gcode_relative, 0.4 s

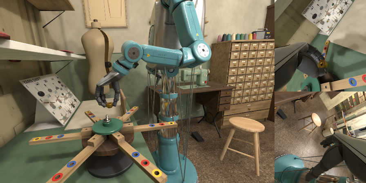R 2 -254 79, 3 28 -96, -100 -4 -4, 96, tips 15 -12 123, 21 106 124, 4 106 125. L 330 408 166, 0 0 -100, -100 10 0, 24, tips 15 -28 124, 24 -66 125, 7 -67 125. Base. Camera 204 900 329, 2 -97 -24, -100 -1 -5

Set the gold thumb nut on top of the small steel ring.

T2 G91 G1 X-10.9 Y72.3 Z35.0 A0.1 B0.2 C21.8 S8.6
